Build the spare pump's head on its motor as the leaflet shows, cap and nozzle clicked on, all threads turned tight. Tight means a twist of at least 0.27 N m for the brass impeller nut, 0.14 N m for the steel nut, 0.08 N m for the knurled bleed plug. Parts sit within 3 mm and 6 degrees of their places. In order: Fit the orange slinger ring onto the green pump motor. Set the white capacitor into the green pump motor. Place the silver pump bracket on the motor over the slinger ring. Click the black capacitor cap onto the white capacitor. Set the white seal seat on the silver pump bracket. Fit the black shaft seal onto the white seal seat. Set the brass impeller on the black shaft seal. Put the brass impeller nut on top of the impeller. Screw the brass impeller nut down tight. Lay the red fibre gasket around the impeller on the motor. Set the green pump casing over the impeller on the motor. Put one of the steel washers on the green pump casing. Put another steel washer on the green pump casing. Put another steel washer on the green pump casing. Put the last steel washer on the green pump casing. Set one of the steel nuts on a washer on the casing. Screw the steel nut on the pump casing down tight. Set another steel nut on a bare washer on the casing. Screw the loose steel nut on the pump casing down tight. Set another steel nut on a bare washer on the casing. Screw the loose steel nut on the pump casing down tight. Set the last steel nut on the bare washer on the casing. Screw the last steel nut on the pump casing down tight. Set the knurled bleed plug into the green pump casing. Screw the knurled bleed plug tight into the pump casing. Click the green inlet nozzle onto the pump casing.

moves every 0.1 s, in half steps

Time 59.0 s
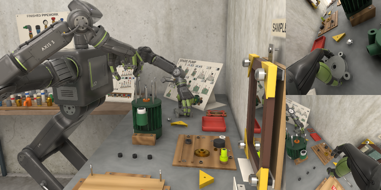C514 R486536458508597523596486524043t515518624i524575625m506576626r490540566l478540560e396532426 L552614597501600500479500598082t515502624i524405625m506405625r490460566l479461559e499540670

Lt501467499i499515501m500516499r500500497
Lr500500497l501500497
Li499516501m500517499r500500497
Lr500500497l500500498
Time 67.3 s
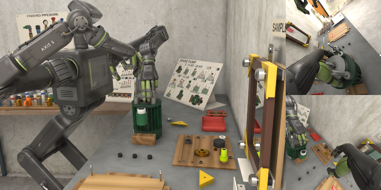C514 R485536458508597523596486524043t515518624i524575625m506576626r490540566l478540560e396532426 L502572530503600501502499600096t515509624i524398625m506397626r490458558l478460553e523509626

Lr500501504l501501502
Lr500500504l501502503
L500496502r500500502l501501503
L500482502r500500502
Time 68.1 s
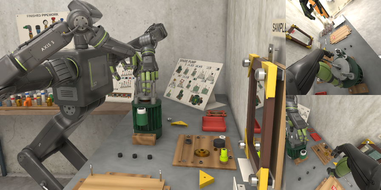C514 R486536458508597523596486524043t515518624i524575625m506576626r490540566l478540560e396532426 L502560530503600501502499600096t515509624i524399626m506397626r490459566l479462559e521505628

L508408500t500493501i500503500m500505500l500499501e482468505
L537424484500496500500t500487501i500509500m500511500e493480488
L572444464500492500500m500511500e506492470
L596462453500490500500t499491500m500512500e514500455
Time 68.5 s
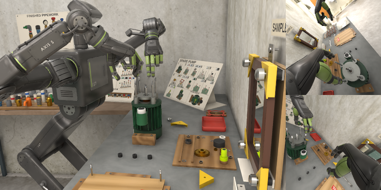C514 R485536458509597523596486524043t515518624i524575625m506576626r490540566l478540560e396532426 L510544526502600501499499600076t516498625i524407627m506406626r490460566l479461560e519501625

L605472448500488500500t499492499i500506499m500511500e515504447
L607492448500484500500t500498499i500509499m500505499e515508443
L603512450500482500500t500498500i500503500m500504500e517514441
L594542455498482498500t500498500i500504500e517524447
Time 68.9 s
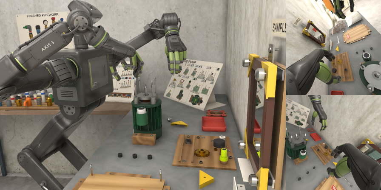C514 R486536458508597523596486524043t515518624i524575625m506576626r490540566l478540560e396532426 L532542514501600502489498599063t515493624i524415625m506415625r490460566l479461560e523503613

L586568459498482498500t500495500i500501500m500503500l500500499e519534451
L574588464500482500500t501486499i500506500m500506499r500500498l500500498e520542455
L566594468498482498500t500497500i500501500m500502500r500500499l501500500e518544459
L562600471498484498500t500502500m500499500r500499500e516548459
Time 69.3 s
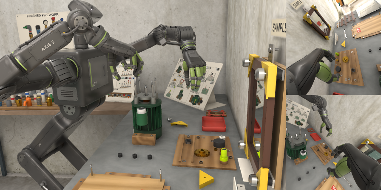C514 R486536458508597523596486524043t515518624i524575625m506576626r490540566l478540560e396532426 L548559505500600501476499597049t515483624i524418626m506420625r490460565l479461559e527511603

L560600471498484498500r500500501l500500501
L560600469500484498500
L560602471500486500500
L560600471498486500500
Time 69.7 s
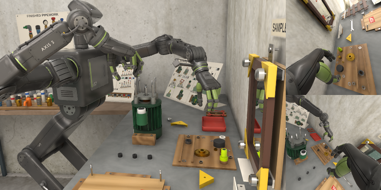C514 R486536458508597523596486524043t515518624i524575625m506576626r490540566l478540560e396532426 L560577499500600502466498594057t515489624i524417626m506417625r490460566l478461560e529524592

L558598471498488498500e495570440
L547584477498490496500e493560442
L533568484e491554454
L518550493500496498500e492542468
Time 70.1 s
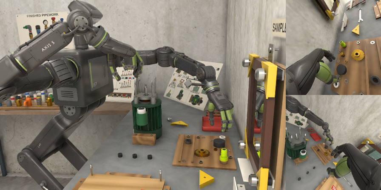C514 R486536458508597523596486524043t515518624i524575625m506576626r490540566l478540560e396532426 L572598493500600501459499591057t515489624i524417626m506417625r490460566l478461560e528537581

L506536498e493524482
L500520500
L500506502
hold
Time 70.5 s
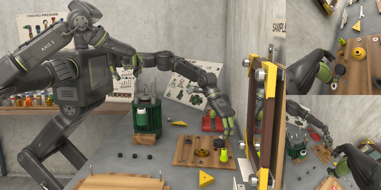C514 R486536458508597523596486524043t515518624i524575625m506576626r490540566l478540560e396532426 L573604492500600501458499591058t515489624i524417626m506417625r490460566l478461560e527540578

hold
L498496502
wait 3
L498512502
L498526502
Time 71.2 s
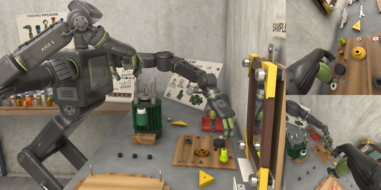C514 R486536458508597523596486524043t515518624i524575625m506576626r490540566l478540560e396532426 L573606492500600501458499591058t515489624i524417626m506417625r490460566l478461560e527541578

L498532502
L498530502
L498528502
L498524502
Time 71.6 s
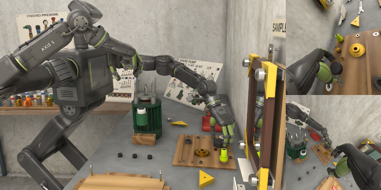C514 R486536458508597523596486524043t515518624i524575625m506576626r490540566l478540560e396532426 L573613492500600501458499591058t515489624i524417626m506417625r490460566l478461560e526546577

hold
L498502502
hold
Lt500494500i500505500m500505500
hold
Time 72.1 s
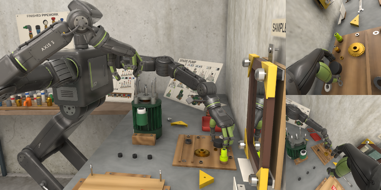C514 R486536458508597523596486524043t515518624i524575625m506576626r490540566l478540560e396532426 L573614492500600501458499591053t515487624i524419626m506419625r490460566l478461560e526547577

Lm500505500
Lt500496500i500505500m500505500
Lt500496500i500505500m500505500
Li500506500m500505500
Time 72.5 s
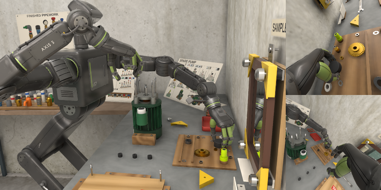C514 R486536458508597523596486524043t515518624i524575625m506576626r490540566l478540560e396532426 L573614492500600501458499591042t515482624i524425626m506425625r490460566l478461560e526547577

Lt500501500i500506500m500501500
Li500506500m500499500
Lt501483497i499508498m500507498r500500499l501500499
Lt503464490i498514496m500516495r500500497l501500497
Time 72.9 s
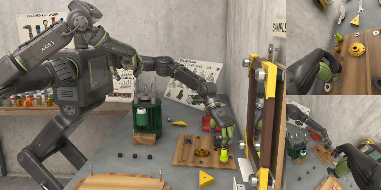C514 R486536458508597523596486524043t515518624i524575625m506576626r490540566l478540560e396532426 L573614492500600501458499591039t515482624i524428626m506427625r490460566l479461559e526547577

Lt505452481i498521493m499522492
Lt504462487i498518495m500517494r500500497
Lt503469490i498516496m500515495r500500497l501500498
Lt504468490l501500498
Lt504467489i498517495m500516495r500500497l500500498
